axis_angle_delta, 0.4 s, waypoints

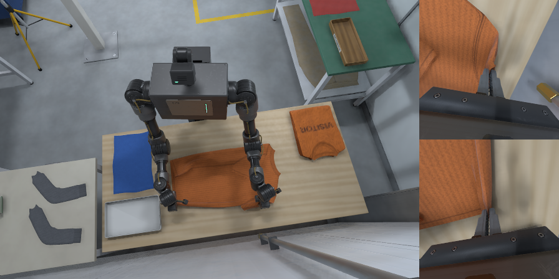R 557 -126 47, 6 1 -100, 99 16 6, 4. L 534 388 94, 13 2 -99, 98 16 13, 4. Base. Camera 660 162 1590, -32 -6 -95, -3 100 -5

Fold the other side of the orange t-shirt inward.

right position: -1.6 -0.3 0.9; rotation: 0.14 -0.99 0.01 2.5; gripper: 0.0
left position: -4.9 -0.7 2.0; rotation: 0.13 -0.99 0.00 5.3; gripper: 0.0
base: 0.0 0.0 0.0
